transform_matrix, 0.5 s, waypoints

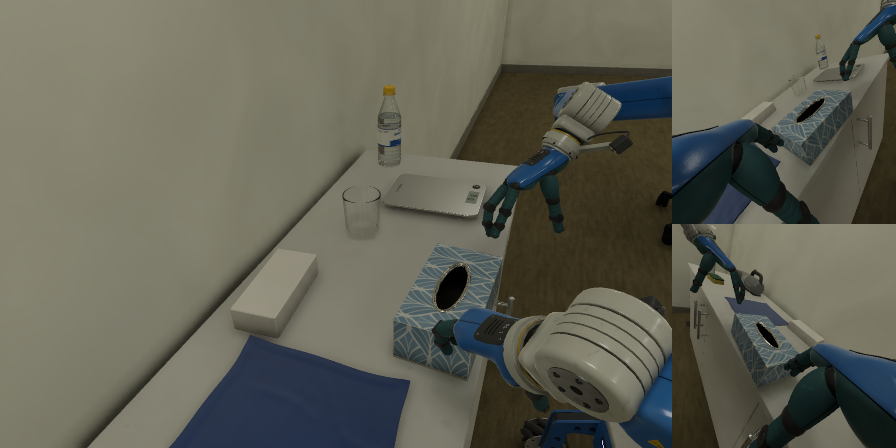R 415 -47 100, -5 29 -96, 93 36 6, 96, tips 15 -12 123, 21 106 124, 4 106 125. L 477 279 100, -13 -30 -95, -83 56 -6, 96, tips 15 12 123, 21 -106 124, 4 -106 125. Camera 535 680 536, 25 -82 -52, -97 -25 -6
right matrix: -0.366 0.929 -0.051 0.415 0.885 0.364 0.290 -0.047 0.288 0.061 -0.956 0.100; gripper: 0.096; thumb: 0.015 -0.012 0.123; index: 0.021 0.106 0.124; middle: 0.004 0.106 0.125
left matrix: -0.548 -0.826 -0.132 0.477 -0.774 0.560 -0.295 0.279 0.318 -0.059 -0.946 0.100; gripper: 0.096; thumb: 0.015 0.012 0.123; index: 0.021 -0.106 0.124; middle: 0.004 -0.106 0.125

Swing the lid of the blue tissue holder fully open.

right matrix: -0.366 0.929 -0.052 0.415 0.885 0.365 0.290 -0.033 0.288 0.060 -0.956 0.044
left matrix: -0.548 -0.826 -0.133 0.471 -0.774 0.560 -0.296 0.266 0.319 -0.059 -0.946 0.045
